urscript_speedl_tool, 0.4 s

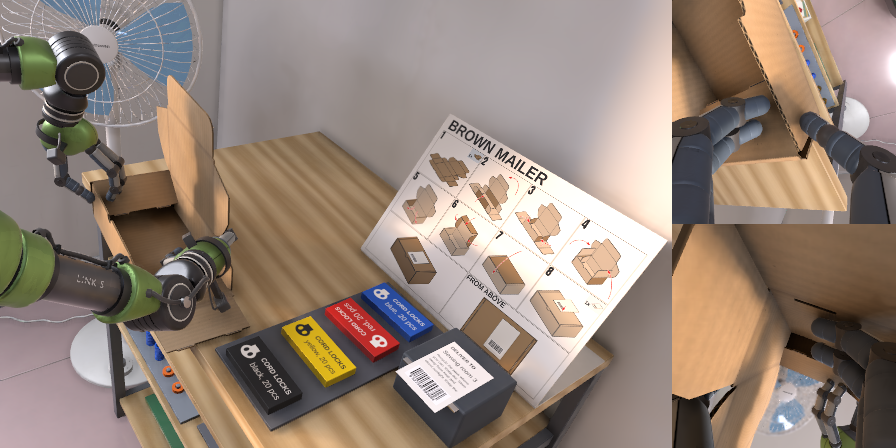R -139 616 787, -20 48 85, -79 44 -43, 45, tips 0 -32 145, 12 31 147, -12 30 147. L -329 587 875, 38 92 3, -92 38 -2, 27, tips 0 22 144, 12 -20 146, -12 -26 146. Base. Camera 1433, 9 56 83, 99 -15 0

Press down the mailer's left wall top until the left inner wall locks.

speedl(in_tool([0.000, 0.000, 0.000, 0.00, 0.00, 0.00]), a=5) # right
rq_move(151) # right
set_thumb([0.000, 0.000, 0.000]) # right
set_index([0.000, 0.000, 0.000]) # right
set_middle([0.000, 0.000, 0.000]) # right
speedl(in_tool([0.001, -0.001, 0.004, -0.10, 0.08, 0.13]), a=5) # left
rq_move(234) # left
set_thumb([0.000, -0.006, -0.002]) # left
set_index([0.000, 0.003, -0.001]) # left
set_middle([0.000, 0.000, 0.000]) # left
set_base([0.000, 0.000, 0.000])
